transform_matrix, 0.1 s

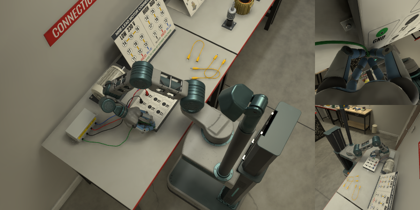R 362 137 64, -73 -29 -62, -48 -42 77, 15, tips 0 -20 157, 22 0 157, 0 14 154, -13 0 154. Base. Camera -76 613 1539, 29 -36 -89, -83 -55 -5
matrix: 0.479 -0.482 -0.734 0.362 -0.861 -0.420 -0.287 0.137 -0.170 0.769 -0.616 0.064; gripper: 0.015; thumb: 0.000 -0.020 0.157; index: 0.022 0.000 0.157; middle: 0.000 0.014 0.154; ring: -0.013 0.000 0.154
base: 0.000 0.000 0.000

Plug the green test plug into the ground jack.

matrix: 0.478 -0.484 -0.733 0.362 -0.861 -0.422 -0.283 0.140 -0.173 0.767 -0.619 0.065; thumb: 0.000 -0.017 0.156; index: 0.017 0.000 0.155; middle: 0.000 0.016 0.155; ring: -0.015 0.000 0.155
